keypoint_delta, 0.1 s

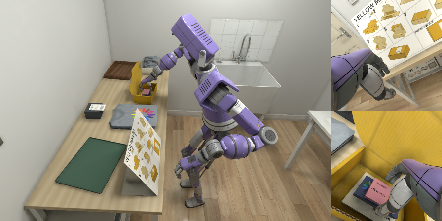R -151 929 1533, 0 100 0, -99 0 17, 70, tips 15 4 125, 21 89 126, 4 89 125, -13 89 122. L 120 873 637, -9 100 -1, 99 9 8, 41, tips 15 -19 124, 21 -75 125, 4 -75 125, -12 -75 122. Base. Camera 1796, 2 60 80, 100 -3 0

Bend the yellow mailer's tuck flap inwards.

R501463492495501500504501498t500501500i500499500m500499500r500499500 L500500500500500500500501500t500500500i500500500m500501500r500499500 B500500500
